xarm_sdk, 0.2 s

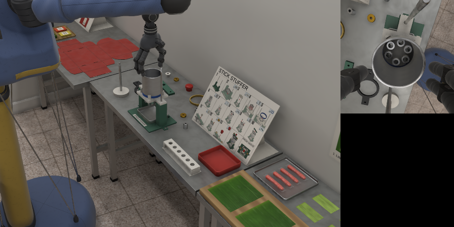R 577 -202 280, 0 1 -100, -96 -30 0, 96, tips 0 -59 177, 15 60 178, -15 60 178. Base. Camera -201 -2009 1330, 36 75 -56, 90 -43 1
arm.set_servo_cartesian([577.0, -201.9, 279.7, -179.9, 0.3, -72.8])
arm.set_gripper_position(538)
arm.move_thumb(0.0, -58.9, 176.7)
arm.move_index(15.2, 60.0, 178.1)
arm.move_middle(-15.2, 59.9, 178.3)
base.move(0.0, 0.0, 0.0)

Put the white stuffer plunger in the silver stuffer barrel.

arm.set_servo_cartesian([573.7, -163.6, 290.9, -179.9, 0.3, -72.8])
arm.set_gripper_position(430)
arm.move_thumb(0.0, -49.5, 176.6)
arm.move_index(15.2, 48.0, 178.1)
arm.move_middle(-15.2, 48.5, 178.3)
base.move(0.0, -0.1, 0.0)
